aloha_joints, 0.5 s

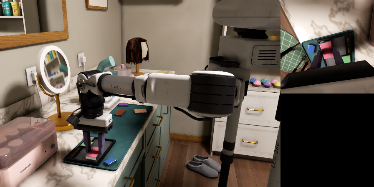R joints -64 105 91 114 77 83 62, 685 51 40, 0 0 -100, 93 -36 0, 35. Torso joints 530. Camera 612 737 444, -10 -95 -30, -99 10 1
[-1.120, 1.826, 1.594, 1.993, 1.349, 1.447, 1.086, 0.31, 0.530]

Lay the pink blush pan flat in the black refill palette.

[-1.119, 1.822, 1.600, 1.993, 1.354, 1.443, 1.084, 0.29, 0.530]
